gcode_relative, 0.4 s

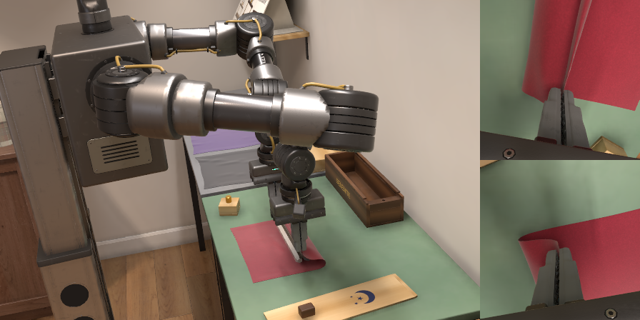R 388 -216 61, 0 0 -100, -100 6 0, 2. L 402 -9 61, 0 0 -100, -100 5 0, 2. Base. Camera 41 -1227 749, 20 89 -40, 96 -27 -10

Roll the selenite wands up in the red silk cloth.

T1 G91 G1 X-21.6 Y1.9 Z-10.3 A0.0 B0.0 C0.0 S24.8
T2 G91 G1 X-21.5 Y0.5 Z-10.0 A0.2 B-0.3 C0.0 S24.8
